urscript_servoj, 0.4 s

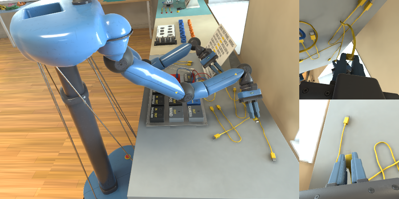R joints 8 43 60 -44 -104 -93, 627 -445 92, -17 -66 -73, -96 27 -2, 15. L joints -21 38 79 34 -77 96, 670 -136 168, 34 -70 -62, 83 -9 55, 15. Torso joints 617. Base. Camera -96 -950 807, 29 75 -60, 90 -42 -9
servoj([0.1409, 0.7468, 1.0545, -0.7696, -1.8165, -1.6177]) # right
rq_move(215) # right
servoj([-0.3603, 0.6579, 1.3852, 0.5869, -1.3513, 1.6834]) # left
rq_move(215) # left
set_torso([0.617])
set_base([0.000, 0.000, 0.0000])

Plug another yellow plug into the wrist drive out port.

servoj([0.1689, 0.7614, 1.2990, -0.2125, -1.9902, -1.5258]) # right
rq_move(255) # right
servoj([-0.3219, 0.6703, 1.3970, 0.6100, -1.4815, 1.1398]) # left
rq_move(255) # left
set_base([0.000, 0.000, -0.0006])
